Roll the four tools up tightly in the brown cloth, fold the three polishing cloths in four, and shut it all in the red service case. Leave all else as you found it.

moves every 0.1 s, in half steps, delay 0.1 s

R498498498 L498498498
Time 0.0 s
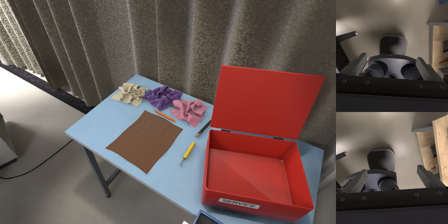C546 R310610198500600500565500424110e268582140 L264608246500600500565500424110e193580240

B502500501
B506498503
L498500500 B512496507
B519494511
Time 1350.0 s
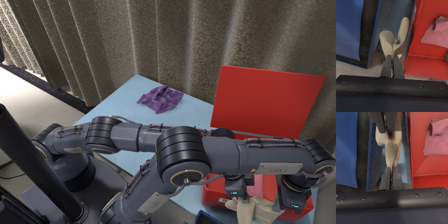C546 R584666312496599486526515595004e511589311 L563665317542587475527514595003e461619344

R519526525484498503500 L518526523485498505500
R515518530482498503500 L515520530484498503500
R512512532483498505500 L512514532482498503500
R510510535483500505500 L509508537481498505500
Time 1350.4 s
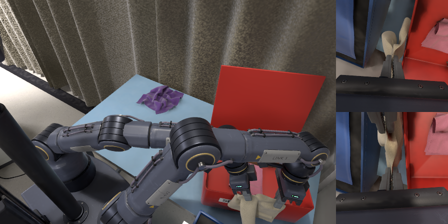C546 R588671317494596474524526593004e518594321 L568670322540585466525525593003e466623351

R509510537482500503500 L509508537481500505500
R509510537482500503500 L509512537483500505500
R506514535483500505500 L506514535484500503500
R507518531487500504500 L506516532486500502500
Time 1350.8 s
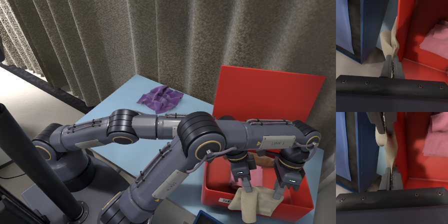C546 R591673324491593464523537590004e521599328 L570672329537582457524537590003e469626358

R507520529488500502500 L505520530488500502500
R505522528490500502500 L505524530490500504500
R505524528490500502500 L503526528490500504500
R504526526492500501500 L503526526492500501500
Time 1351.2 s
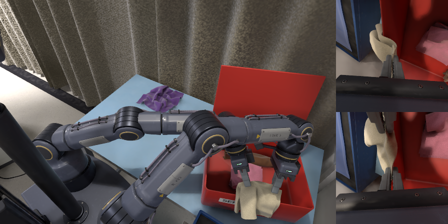C546 R593678331488589455522546586004e526608337 L572677336535579449523545586003e473632366

R504528522494500501500 L502528522494500501500
R503528516496500501500 L501528518496500501500
R502528514 L501530516
R500524512 L498524513498500500500
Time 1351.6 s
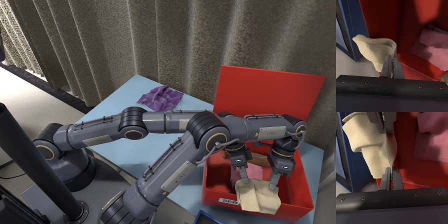C546 R594685335488587452522550584004e529613341 L573683341534577446522549584003e474636369

R498520511 L497520509
R497512505 L497512505
R498508502 L496508503
hold
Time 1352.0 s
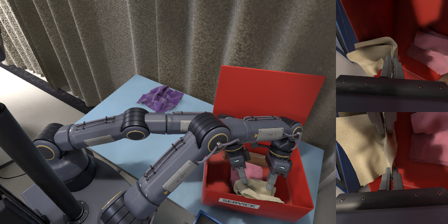C546 R594689337488587452522550584004e530615342 L574687342534577445523550584003e475637370

R498500500498500500500
hold
hold
R496496499
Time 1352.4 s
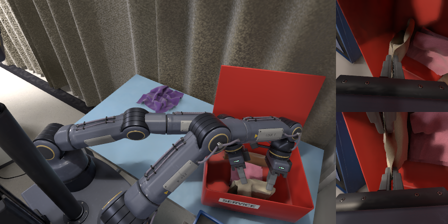C546 R594689337487587451522550584004e530615342 L574688342534577445522550584003e475638370

hold
hold
L494496499
hold
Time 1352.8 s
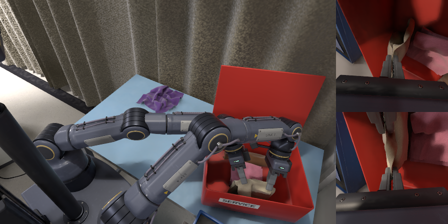C546 R594689337487587451522550584004e530615342 L573688342534577445522550584003e475637370

hold
hold
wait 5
R498498500 L496500501
R498500502 L496500503
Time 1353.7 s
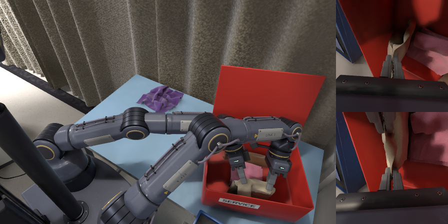C546 R594689337487587451522550584004e530615342 L573688342534577445522550584003e475637370

R499500504 L497502507
R500502510502498500500e502512512 L498504511
R501504516 L498506514502500500500
R502508522 L500508520
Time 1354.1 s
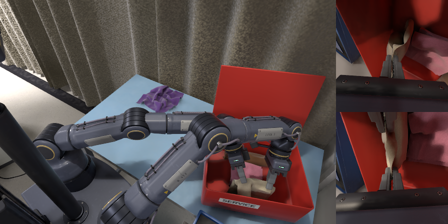C546 R595690339488587452521549585004e530617344 L574689344534577446523549584003e475638371

R503510526502500498500 L501510526502500500500
R503512528 L501514530502500500500
R503514530504500499500 L501514530504502499500
R503516528506500499500 L501516530506500499500
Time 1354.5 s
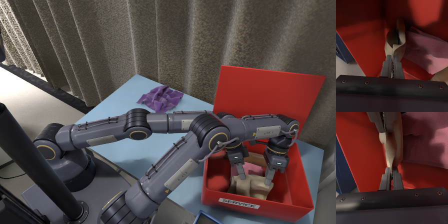C546 R596693345488588454521548585004e531620346 L575692350534578447523548585003e476643374

R503516528508500497500 L501518528506500499500
R503516526508500497500 L501516526508500497500
R503518528508500499500 L501518526510500496500
R503520528510500498500 L501520528511500496500
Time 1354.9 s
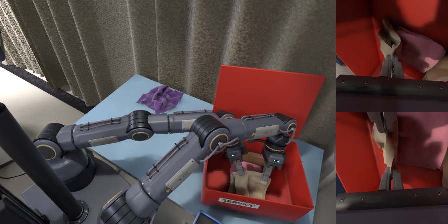C546 R597697351489590459522543588004e532623347 L576696356535580451524542587003e477646376

R503520526511500496500 L501522526512500498500
R503518526513500496500 L501520526511500496500
R503520526513500496500 L498520525511500496500
R502520524513500496500 L498520525513500496500
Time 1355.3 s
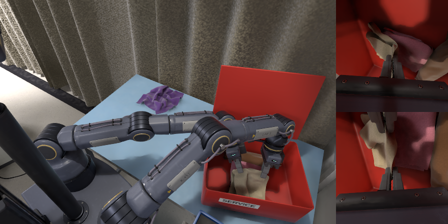C546 R598701356492594467523535591004e533624347 L577700361537583458525535590003e477648376

R502520522511500496500 L500520522513500496500
R502518522513500496500 L500518522513500496500
R501518520514498498500 L500518520512500498500
R501514516512498498500 L499514516510498498500
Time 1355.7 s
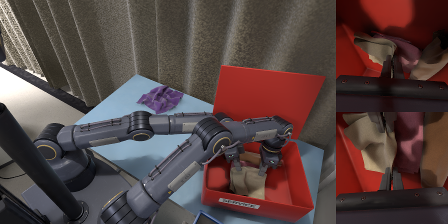C546 R599706361494597475523526594004e534624346 L578705366539585465526526593003e477648376

R500512512508500497500 L498514513510498496500
R498508511506500497500 L497508509508500497500
R497504507 L497502507
R498500502 L495502505
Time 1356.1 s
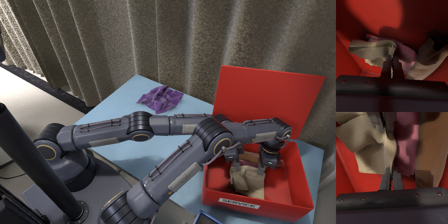C546 R599708363495598479524522595004e534624346 L578707368540586470526521594003e477647375

R498498500502500500500
hold
hold
R498498500
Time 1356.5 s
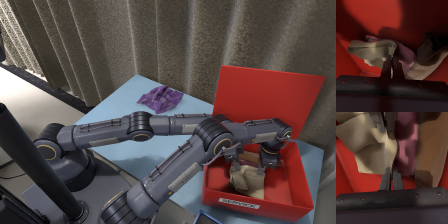C546 R599708363495598480524521595004e534624345 L578707368540586470526521594003e477647375

R498498500500500500514 L496498501500500500515
hold
hold
hold
hold
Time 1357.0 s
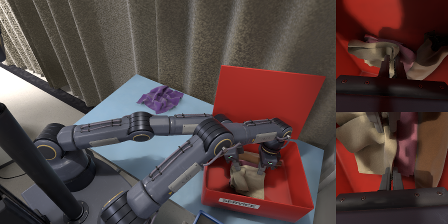C546 R600708363495598480524521595013e534624345 L578707368540586470526521594018e477647375

hold
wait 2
R498496500502500498500 L496496501502500500500
R498496502 L496496503
R499494506504500497500 L497494505504500497500
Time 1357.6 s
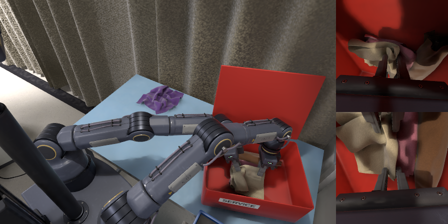C546 R600708363495598480524520595018e534624345 L579707368540587470526520594018e477648375

R497494509506500499500 L497494509506500497500
R497490509506500499500 L497488507508500497500
R499488506506500497503 L497488507508500499503
R499482506508500497500 L497482505506500497500
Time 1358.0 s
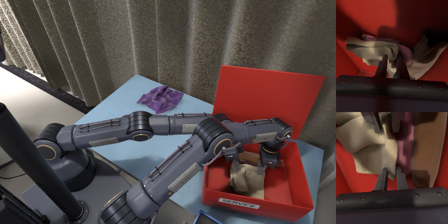C546 R600707365496599484524517596018e534622344 L579706370542587474526516595018e477645374

R496476503508500499506 L494478503506500497506
R496470499506500499500 L494470499506500497500
R495466495506500499506 L493466495506500499500
R492462491 L490460492506500499500
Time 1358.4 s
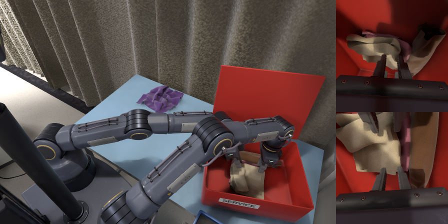C546 R600702365497599488524512596026e532618342 L579701370543587477527512596024e476640372

R489454486504500497503 L487454484506500499505
R486446480504500497500 L486448478
R484444476504500499500e480464481 L484444476504500499500
R484446476e481470483 L484446478
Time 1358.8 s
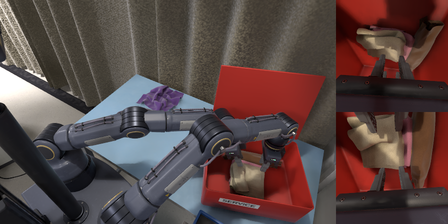C546 R598693362499600491524509597029e529610337 L577692367543588480527509596029e473632368

R486450480502500500500e483472483 L484450478
R489462484e487480484 L487464484502500500500
R490474490502500500500e492488489 L490472488
R493488495 L493488495
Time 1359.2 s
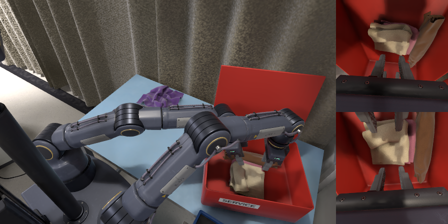C546 R596684358499600493524507597029e526605334 L575683363544588482527507596029e471627365

hold
R498498498
R498498498
hold
R496500499 L492494499
